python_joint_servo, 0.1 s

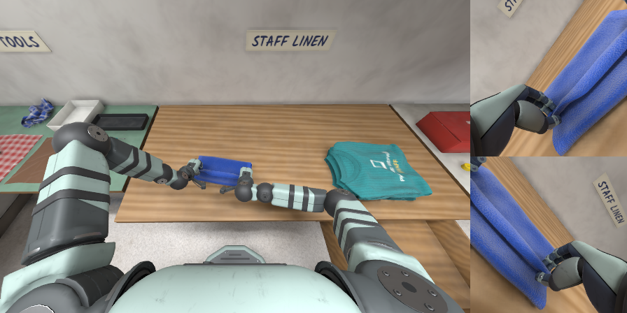R joints 49 26 90 104 3 85 -81, 479 -40 832, 20 -3 -98, 97 -15 21, 13, tips 13 27 105, 17 52 106, 3 53 105, -11 52 102. L joints 101 24 20 106 -7 47 -42, 520 175 831, 21 -3 -98, -96 15 -21, 10, tips 13 -28 104, 18 -51 105, 3 -51 105, -11 -51 102. Torso joints 795. Base. Head 0 55. Camera 127 0 1517, 57 0 -82, 0 -100 0
right.servo_j([0.853, 0.448, 1.577, 1.818, 0.053, 1.487, -1.420])
right.gripper.move(0.013)
right.move_thumb(0.013, 0.027, 0.105)
right.move_index(0.017, 0.052, 0.106)
right.move_middle(0.003, 0.053, 0.105)
right.move_ring(-0.011, 0.052, 0.102)
left.servo_j([1.757, 0.426, 0.344, 1.849, -0.115, 0.815, -0.733])
left.gripper.move(0.010)
left.move_thumb(0.013, -0.028, 0.104)
left.move_index(0.018, -0.051, 0.105)
left.move_middle(0.003, -0.051, 0.105)
left.move_ring(-0.011, -0.051, 0.102)
torso.move(0.795)
base.move(0.000, 0.000, 0.000)
head.move(0.000, 0.960)

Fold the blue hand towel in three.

right.servo_j([0.770, 0.446, 1.701, 1.820, 0.090, 1.484, -1.490])
right.gripper.move(0.019)
right.move_thumb(0.012, 0.022, 0.105)
right.move_index(0.017, 0.055, 0.106)
right.move_middle(0.003, 0.056, 0.105)
right.move_ring(-0.011, 0.056, 0.102)
left.servo_j([1.772, 0.428, 0.368, 1.848, -0.033, 0.768, -0.686])
left.gripper.move(0.019)
left.move_thumb(0.012, -0.024, 0.105)
left.move_index(0.018, -0.056, 0.105)
left.move_middle(0.003, -0.056, 0.105)
left.move_ring(-0.011, -0.056, 0.102)
head.move(0.000, 0.957)
